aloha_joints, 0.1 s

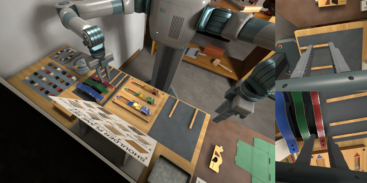R joints 86 41 -83 115 -91 95 3, 547 -183 104, 1 0 -100, -94 33 -1, 32. L joints 111 70 -104 118 -81 92 -44, 492 407 169, 0 0 -100, 100 -2 0, 40. Torso joints 721. Base. Camera 870 210 649, -51 -28 -81, -51 86 3
[1.945, 1.226, -1.809, 2.061, -1.407, 1.609, -0.765, 0.31, 1.505, 0.717, -1.453, 2.000, -1.593, 1.653, 0.044, 0.25, 0.721, 0.000, 0.000, 0.000]

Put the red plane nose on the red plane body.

[1.941, 1.226, -1.812, 2.062, -1.412, 1.604, -0.764, 0.31, 1.497, 0.788, -1.460, 2.013, -1.591, 1.641, -0.275, 0.25, 0.724, 0.000, 0.000, 0.000]
